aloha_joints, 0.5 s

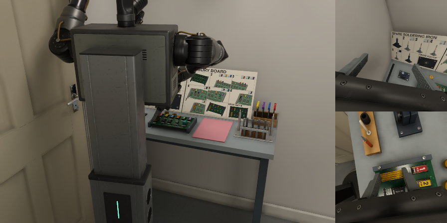R joints 80 11 -122 86 -28 -5 -98, 514 8 55, 8 47 -88, 98 -17 0, 51. L joints 145 -2 -125 121 -73 -4 -167, 552 140 499, 74 31 -60, 5 -91 -41, 110. Torso joints 839. Base. Camera -1029 -364 749, 90 18 -39, 19 -98 -1
[2.536, -0.038, -2.186, 2.105, -1.270, -0.077, -2.907, 1.00, 1.388, 0.200, -2.124, 1.506, -0.480, -0.083, -1.710, 0.47, 0.839, 0.000, 0.000, 0.000]

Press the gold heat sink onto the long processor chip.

[2.530, -0.036, -2.191, 2.094, -1.266, -0.080, -2.918, 1.00, 1.360, 0.190, -2.132, 1.463, -0.465, -0.071, -1.733, 0.38, 0.839, 0.000, 0.000, 0.000]
